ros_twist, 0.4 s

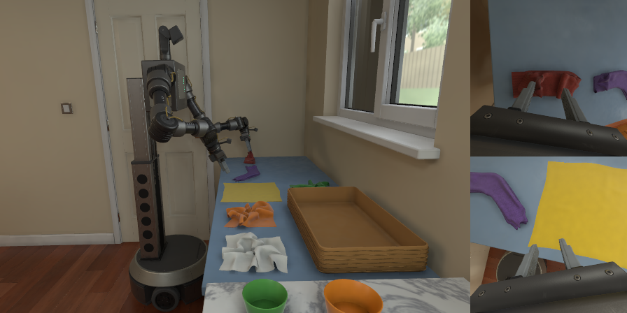R 388 -300 897, 40 16 -90, 39 -92 0, 42. L 549 298 880, 23 -33 -92, -20 -94 29, 52. Base. Camera 431 -1753 1299, 1 98 -22, 100 -1 -2

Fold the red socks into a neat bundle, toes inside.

right_twist: {linear: {x: 0.000, y: 0.000, z: 0.000}, angular: {x: 0.00, y: 0.00, z: 0.00}}
right_gripper: {position: 0.042}
left_twist: {linear: {x: 0.001, y: -0.014, z: 0.013}, angular: {x: 0.06, y: 0.03, z: 0.03}}
left_gripper: {position: 0.052}
cmd_vel: {linear: {x: 0.000, y: 0.000}, angular: {z: 0.000}}
